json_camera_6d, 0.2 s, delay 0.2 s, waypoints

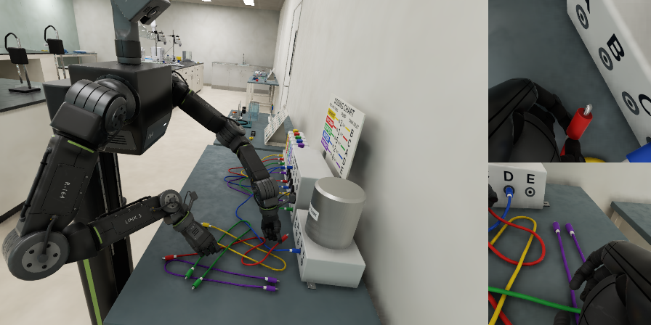R -101 263 787, 21 70 69, 74 34 -58, 15, tips 14 19 91, 14 57 91, 5 36 62, -9 34 55, -18 33 50. L 121 280 865, 22 91 -36, 1 -37 -93, 0, tips 14 -30 90, 17 -42 92, 6 -38 52, -9 -36 47, -18 -35 43. Base. Camera 628, 9 -91 -41
{"right": {"position": [-0.101, 0.263, 0.787], "rotation": [0.637, -0.632, 0.442, 0.741, 0.342, -0.578], "gripper": 0.015, "thumb": [0.014, 0.019, 0.091], "index": [0.014, 0.057, 0.091], "middle": [0.005, 0.036, 0.062], "ring": [-0.009, 0.034, 0.055], "little": [-0.018, 0.033, 0.050]}, "left": {"position": [0.121, 0.280, 0.865], "rotation": [0.976, -0.198, 0.094, 0.014, -0.375, -0.927], "gripper": 0.000, "thumb": [0.014, -0.030, 0.090], "index": [0.017, -0.042, 0.092], "middle": [0.006, -0.038, 0.052], "ring": [-0.009, -0.036, 0.047], "little": [-0.018, -0.035, 0.043]}, "base": [0.000, 0.000, 0.000]}

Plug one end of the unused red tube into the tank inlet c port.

{"right": {"position": [-0.098, 0.253, 0.782], "rotation": [0.637, -0.632, 0.442, 0.741, 0.341, -0.579], "gripper": 0.011, "thumb": [0.014, 0.021, 0.090], "index": [0.015, 0.054, 0.091], "middle": [0.005, 0.036, 0.062], "ring": [-0.009, 0.034, 0.055], "little": [-0.017, 0.033, 0.050]}, "left": {"position": [0.118, 0.278, 0.867], "rotation": [0.972, -0.212, 0.105, 0.024, -0.351, -0.936], "gripper": 0.000, "thumb": [0.015, -0.037, 0.087], "index": [0.017, -0.036, 0.088], "middle": [0.006, -0.038, 0.052], "ring": [-0.009, -0.037, 0.046], "little": [-0.018, -0.034, 0.043]}, "base": [-0.001, 0.000, 0.000]}
